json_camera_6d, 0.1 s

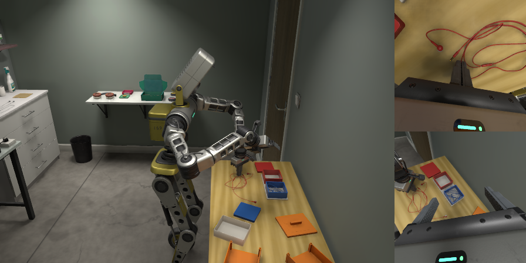R 334 89 1449, 61 37 70, 78 -15 -61, 110. L 254 257 1820, 0 91 41, -76 27 -59, 1. Base. Camera 1801, -1 -91 -41
{"right": {"position": [0.334, 0.089, 1.449], "rotation": [0.120, -0.918, 0.379, 0.781, -0.149, -0.607], "gripper": 0.110}, "left": {"position": [0.254, 0.257, 1.820], "rotation": [0.646, 0.309, -0.698, -0.764, 0.267, -0.588], "gripper": 0.001}, "base": [0.000, 0.000, 0.000]}

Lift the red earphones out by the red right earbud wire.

{"right": {"position": [0.335, 0.089, 1.449], "rotation": [0.120, -0.917, 0.379, 0.781, -0.149, -0.607], "gripper": 0.110}, "left": {"position": [0.255, 0.257, 1.821], "rotation": [0.646, 0.313, -0.696, -0.763, 0.270, -0.587], "gripper": 0.000}, "base": [0.000, 0.000, 0.000]}
